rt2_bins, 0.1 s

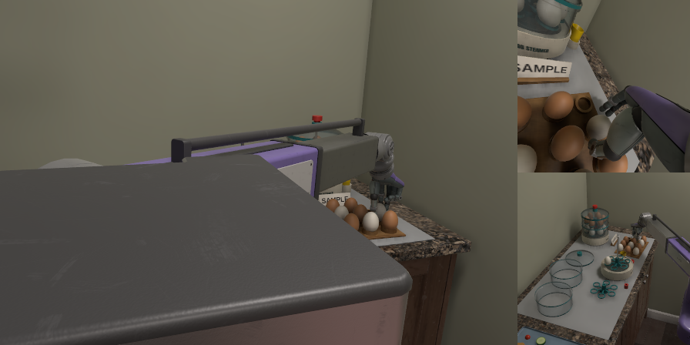R 570 -683 47, 0 0 -100, 57 -82 0, 53, tips 15 14 122, 24 82 123, 6 81 123, -8 31 78, -18 32 70. Base. Camera -322 -40 440, 92 -29 -27, -29 -96 3

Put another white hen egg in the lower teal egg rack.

0 128 128 128 128 128 128 110 128 128 128 128 128 128 128 128 128 128 128 128 128 128 128 128 128 128
